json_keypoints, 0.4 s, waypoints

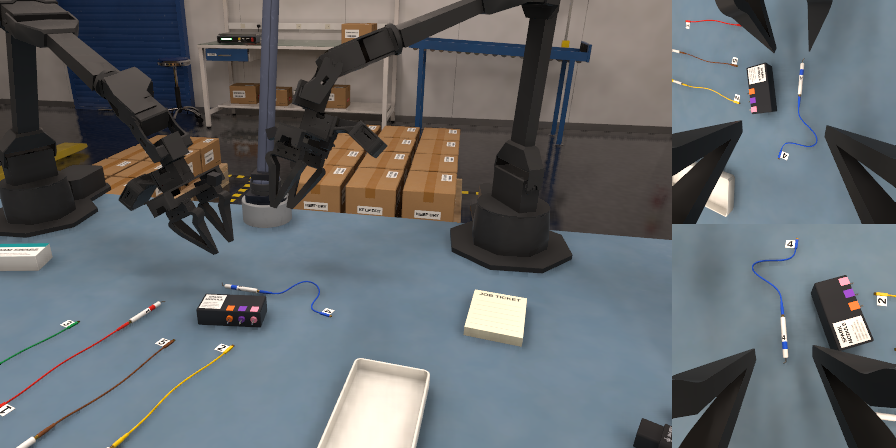R 281 7 879, 9 46 -88, 99 -15 2, 45. L 269 113 947, 33 -27 -90, -92 11 -37, 66. Camera 978 302 1224, -91 -15 -40, -16 99 0
{"right": {"points": [270.4, -48.4, 985.2, 249.1, 12.0, 878.6, 313.5, 1.9, 880.0]}, "left": {"points": [229.1, 145.3, 1055.0, 229.7, 117.4, 930.6, 308.9, 108.2, 962.7]}}

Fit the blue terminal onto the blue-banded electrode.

{"right": {"points": [270.2, -54.3, 1011.7, 238.2, 7.0, 904.6, 323.2, -6.0, 906.3]}, "left": {"points": [229.1, 145.2, 1055.0, 229.7, 117.4, 930.6, 308.9, 108.1, 962.8]}}
